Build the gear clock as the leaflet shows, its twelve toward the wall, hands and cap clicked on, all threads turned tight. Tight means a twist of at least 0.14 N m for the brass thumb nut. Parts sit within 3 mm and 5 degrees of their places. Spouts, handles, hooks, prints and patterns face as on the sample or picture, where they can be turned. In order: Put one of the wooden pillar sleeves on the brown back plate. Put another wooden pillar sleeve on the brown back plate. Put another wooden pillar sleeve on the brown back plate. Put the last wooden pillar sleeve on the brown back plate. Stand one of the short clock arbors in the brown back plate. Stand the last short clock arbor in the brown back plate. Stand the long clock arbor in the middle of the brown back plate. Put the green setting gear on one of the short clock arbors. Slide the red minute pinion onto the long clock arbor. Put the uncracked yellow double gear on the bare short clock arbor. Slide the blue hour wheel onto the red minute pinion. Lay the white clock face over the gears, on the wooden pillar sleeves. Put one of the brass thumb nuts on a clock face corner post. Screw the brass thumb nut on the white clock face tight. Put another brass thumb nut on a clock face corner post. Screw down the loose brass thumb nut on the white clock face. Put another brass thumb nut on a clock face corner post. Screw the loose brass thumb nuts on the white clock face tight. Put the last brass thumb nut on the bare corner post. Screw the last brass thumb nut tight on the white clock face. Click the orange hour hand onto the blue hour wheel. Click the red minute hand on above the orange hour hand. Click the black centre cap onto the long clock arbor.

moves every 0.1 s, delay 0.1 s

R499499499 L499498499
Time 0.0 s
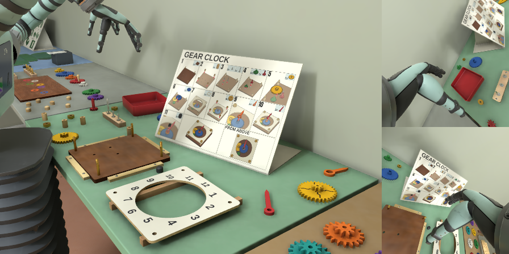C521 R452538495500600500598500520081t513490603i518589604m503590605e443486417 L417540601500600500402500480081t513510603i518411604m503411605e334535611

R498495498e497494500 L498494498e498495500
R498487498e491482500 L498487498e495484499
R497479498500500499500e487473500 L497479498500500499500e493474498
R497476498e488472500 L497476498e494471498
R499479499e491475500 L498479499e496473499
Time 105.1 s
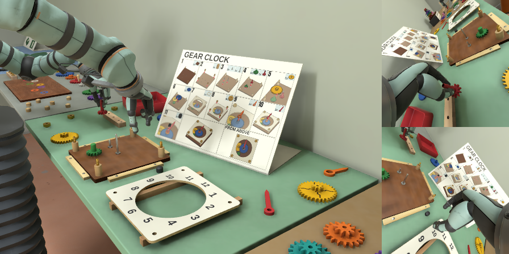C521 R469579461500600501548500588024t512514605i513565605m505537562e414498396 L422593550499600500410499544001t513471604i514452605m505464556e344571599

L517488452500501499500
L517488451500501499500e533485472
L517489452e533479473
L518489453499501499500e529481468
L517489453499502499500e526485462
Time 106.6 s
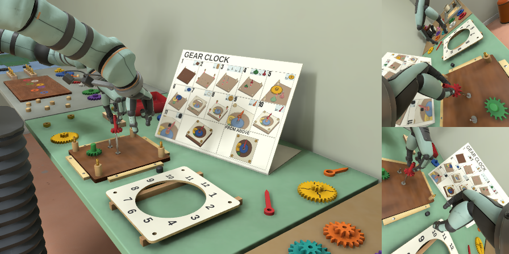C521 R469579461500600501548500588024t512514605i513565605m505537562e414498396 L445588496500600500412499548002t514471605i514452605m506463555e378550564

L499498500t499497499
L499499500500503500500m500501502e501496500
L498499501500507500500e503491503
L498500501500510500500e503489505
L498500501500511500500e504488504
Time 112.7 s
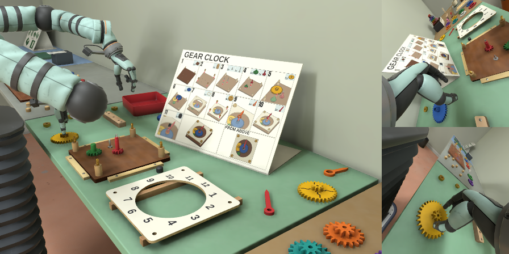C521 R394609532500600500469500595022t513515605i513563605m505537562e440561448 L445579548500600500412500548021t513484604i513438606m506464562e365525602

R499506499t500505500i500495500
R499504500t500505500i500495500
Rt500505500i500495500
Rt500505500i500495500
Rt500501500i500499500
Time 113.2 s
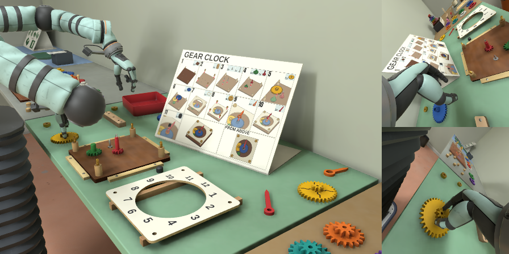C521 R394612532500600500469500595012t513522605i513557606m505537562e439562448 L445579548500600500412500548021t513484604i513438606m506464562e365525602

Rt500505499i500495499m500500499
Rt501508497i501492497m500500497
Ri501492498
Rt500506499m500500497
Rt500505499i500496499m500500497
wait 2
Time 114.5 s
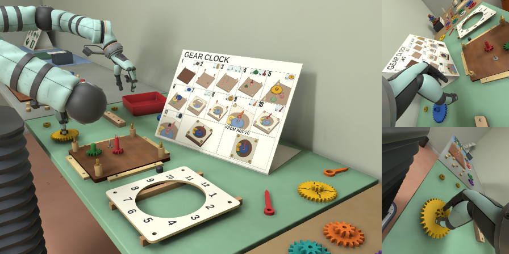C521 R394607532500600500469500595010t513524604i512555605m505537557e440560448 L445579548500600500412500548021t513484604i513438606m506464562e365525602

R510458503500505500500
R514464503500511500500
R516472503500515500500t500506499i501494499
R517477503500517500500i501493499m500500499
R517481504500517500500t500507498i501492498
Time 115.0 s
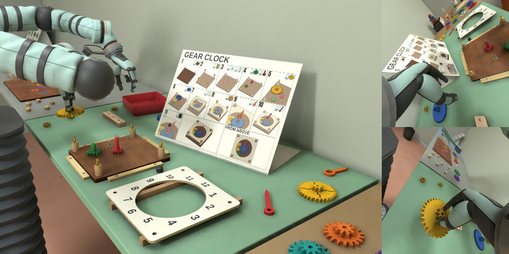C521 R403588534500600500491500600009t512524605i513555605m505537557e446546449 L445579548500600500412500548021t513484604i513438606m506464562e365525602

R515487503500512500500t500505499i501495499
R512491502500506500500
R506495501m500500501
hold
hold
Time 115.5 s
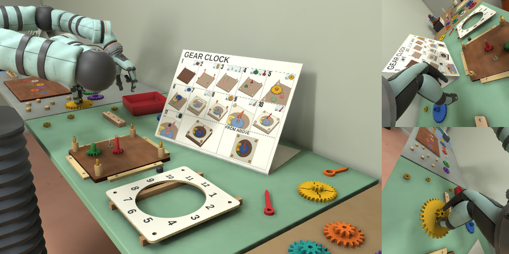C521 R408584535500600500503500600010t512524605i513555605m505537557e447542449 L445579548500600500412500548021t513484604i513438606m506464562e365525602

hold
L490497513
L482496527
L475495536t499500500
L471494541
L472495540
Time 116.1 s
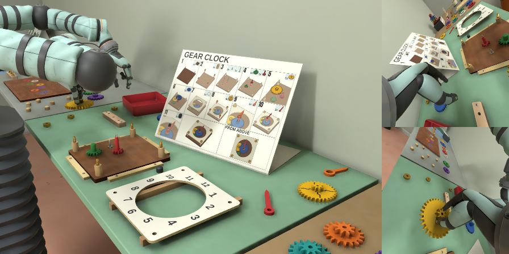C521 R408584535500600500503500600010t512524605i513555605m505537557e447542449 L437577560501600500412501548022t513485604i513438606m506464562e353524613

L476498534e473496519
L482502525
L489505516
L494504507
hold
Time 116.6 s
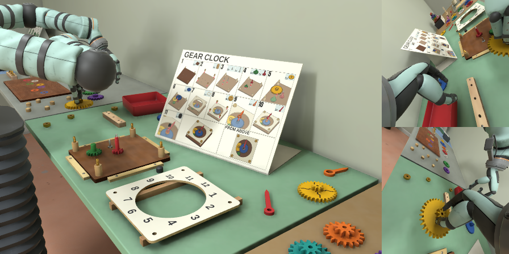C521 R408584535500600500503500600010t512524605i513555605m505537557e447542449 L427579574501600499412501548022t512485604i513438606m506464562e342524620

hold
hold
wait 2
Rt501505499i500496499 L500498499
hold
hold
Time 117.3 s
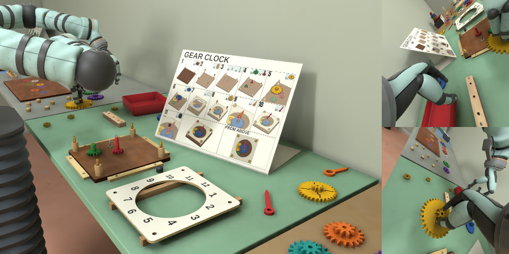C521 R408584535500600500503500600010t512524605i513555605m505537557e447542449 L427579574500600500412500548022t512485604i513438606m506464562e342524620

hold
B500500495
B498498482
B496496464
B495496450
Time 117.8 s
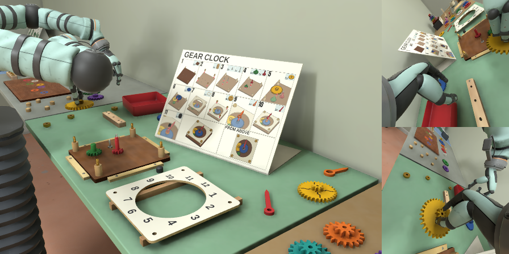C521 R409584532500600500507500600010t513524605i513555605m505537557e446542446 L429579571500600499414501551022t512485604i513438606m506464562e345524619

L500498496501500500500 B495495443
B494495442
B495495449
B496496462
B498498479
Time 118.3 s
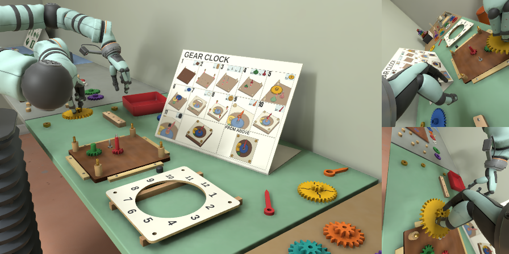C521 R414584510500600500527500596010t513524605i513555605m505537557e432542419 L442579543500600500426500567022t512485604i513438606m506464562e369524609

R499499502
R499499503499501500500
hold
hold
hold
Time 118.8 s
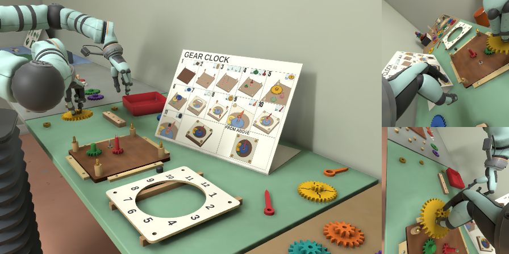C521 R414584508500600500530501596010t513524605i513555605m505537557e430542415 L443579541500600500428500569022t512485604i513438606m506464562e373524607

hold
hold
hold
R509506500500503500500 L507504508500494500500
R521513499500507500500 L515509516500487500500
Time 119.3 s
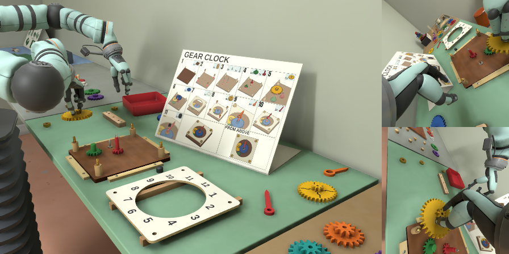C521 R416585508500600500531500595010t513524605i513555605m505537557e429543415 L444580543500600500425500566022t512485604i513438606m506464562e373524606

R530519498500511499500 L519512520500484500500
R534522497500513499500 L520512522500484500500
R532522497500513500500 L521512522500483499500
R526520498500512499500t501506499i501494499 L521513522501482499500
R518516498500507499500t501507498i501493498m500500499 L520513522501483500500
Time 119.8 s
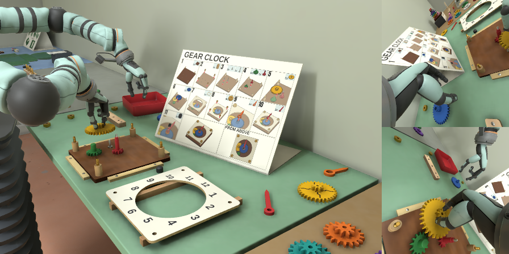C521 R433597507500600499552501586009t513524605i513555605m505537557e427550413 L456588555500600500408500539022t512485604i513438606m506464562e374528605

R511512499t501508498i501492498m500501498 L520512522500483500500
R505507500m500500498 L521512523500482499500
Ri501492498m500500498 L520512522501483499500
Rt501508498m500500498 L518511520501483499500
L516510517500482500500
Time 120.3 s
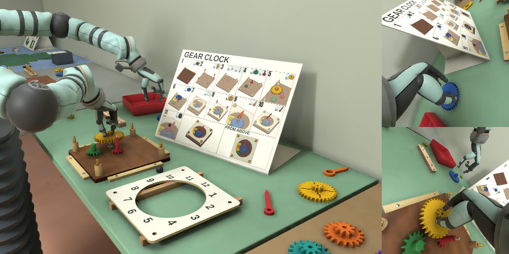C521 R436601507500600499553500585009t513524605i513555605m505537554e426552414 L466594566500600500401500511022t512485604i513438606m506464562e377531601

R499498499 L513509514500482500500
L511508512501484499500
L512509513501488499500
L514511515500492500500
L512512513500496500500
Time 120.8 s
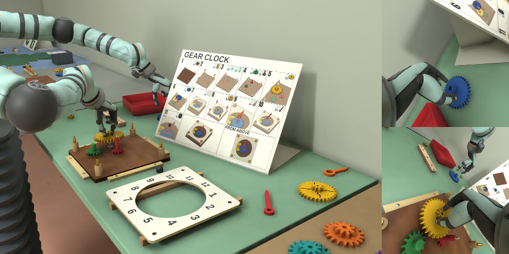C521 R436601507500600500553500585009t513524604i513555605m505537553e426552413 L475601576499600500402499481022t512485604i513438606m506464562e383537593

L508511508
L503506504501500499500
hold
hold
L498498500
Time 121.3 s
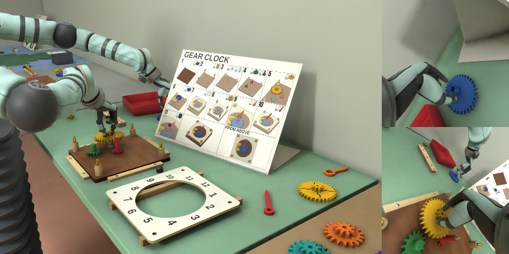C521 R436601507500600500553500585009t513524604i513555605m505537553e426552413 L477605578500600500402500480022t512485604i513438606m506464562e385539590

L498499500t500497500i500503500
R500500500502501501500 L498504499t500495500i500506500
R500501499503501502500 L498510499t500495500
R499501499 L498512499t500495500i500506500
R498501500 L498511500t500496500i500506500
R498502500 L498507500t500496500i500506500
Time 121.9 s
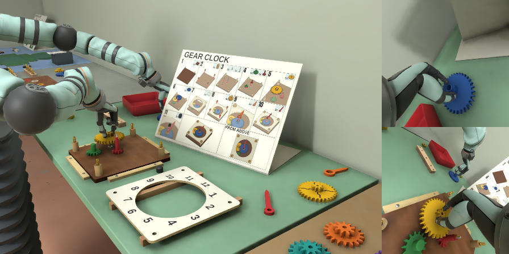C521 R437602507498600502554499584009t513524604i513555605m505537553e425552412 L477609578500600500402500480014t513479605i513443606m506464562e385542588

R499504500 Lt500496500i500506500
R499505500 Lt500499500i500503500
R499504500 Lt500496499i501506498m500500499
R499502500 Lt501492497i502510496m500500497
Li502508497
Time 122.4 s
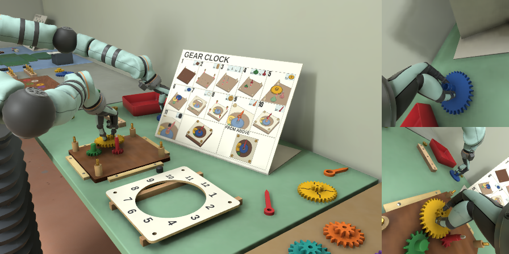C521 R437605507498600502554499584009t513524604i513555605m505537553e425554412 L477611578500600500402500480009t512478605i513449606m506463562e385543587

Lt501489498i501509498m500500497
Lt501490498m500500497
hold
hold
R500499500501500500500 Li502509497m500500497
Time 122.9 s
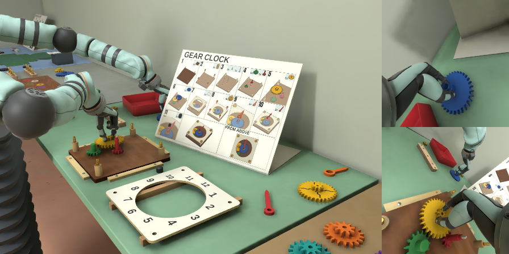C521 R436605507498600502554499584009t513524604i513555605m505537553e424554412 L477611578500600500402500480008t513477604i513449606m506463558e385543588

R500500500501500501500
R499501500
R499503500 Li501509497m500500498
R499504500
R498504500
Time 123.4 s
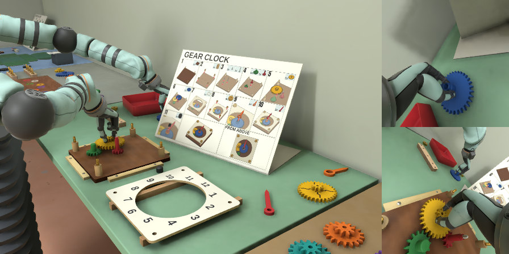C521 R437607507497600503554499584009t513524604i513555605m505537553e424555412 L477611578500600500402500480008t513477604i513449606m506463554e385543588

Lm500499499
hold
R499499500
hold
Rt500506498i501493498 L498496500
Rt500502500i500498500 L498484499e501489503
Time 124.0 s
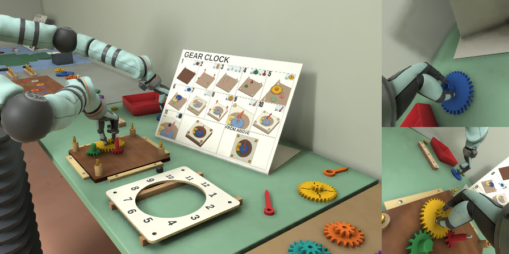C521 R437608507497600503554499584009t513524604i513555605m505537553e424556412 L477611578500600500402500480009t513477604i513449606m506462553e385543588

Rt500499500i500501500 L498469498
R499498500t500499500i500501500 L497457497
Rt500498500i500502500 L496450494
Rt500498500i500502500 L494448490
R499496500t500494500i500505500m500500501 L492451485
